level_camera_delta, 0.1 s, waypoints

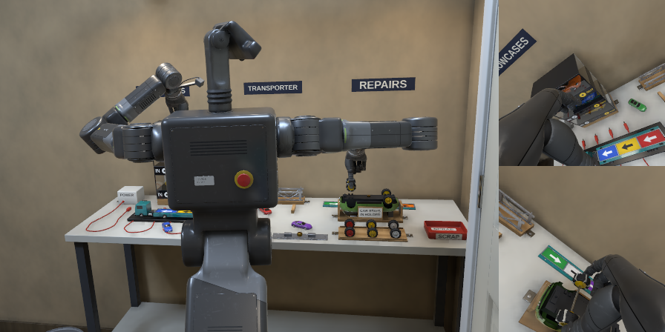R 351 527 1687, 0 100 0, 18 0 98, 57, tips 15 -3 125, 15 93 126, 7 43 70, -10 41 62, -21 39 57. L -258 304 1730, 0 100 0, -5 0 -100, 96, tips 15 12 123, 21 -106 124, 4 -106 125, -13 -107 122, -28 -104 102. Base. Camera 669, -1 26 97, 100 5 0

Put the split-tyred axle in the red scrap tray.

R509499493500499500485t500503501i500497501m500500500r500500500l500500501 L500500500500500500500 B500500500
